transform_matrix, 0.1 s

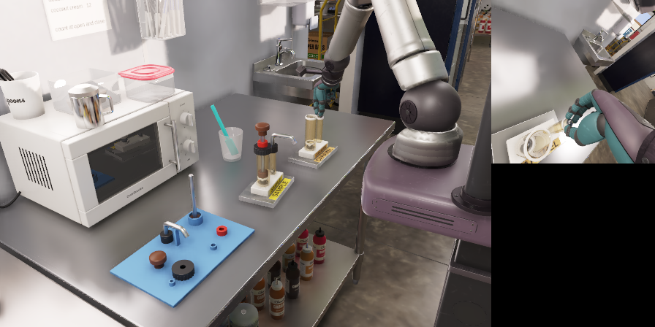R 441 -404 154, 0 0 -100, 55 -84 0, 9, tips 15 33 125, 24 58 125, 6 57 125, -10 42 59, -22 41 54. Base. Camera -24 889 660, 45 -76 -46, -87 -50 -3
matrix: 0.836 0.548 -0.001 0.441 0.548 -0.836 -0.003 -0.404 -0.002 0.002 -1.000 0.154; gripper: 0.009; thumb: 0.015 0.033 0.125; index: 0.024 0.058 0.125; middle: 0.006 0.057 0.125; ring: -0.010 0.042 0.059; little: -0.022 0.041 0.054
base: 0.000 0.000 0.000

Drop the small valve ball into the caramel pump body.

matrix: 0.836 0.548 0.000 0.442 0.548 -0.836 -0.001 -0.400 -0.001 0.001 -1.000 0.163; gripper: 0.017; thumb: 0.015 0.028 0.125; index: 0.024 0.063 0.125; middle: 0.006 0.062 0.125; ring: -0.011 0.042 0.059; little: -0.021 0.041 0.054
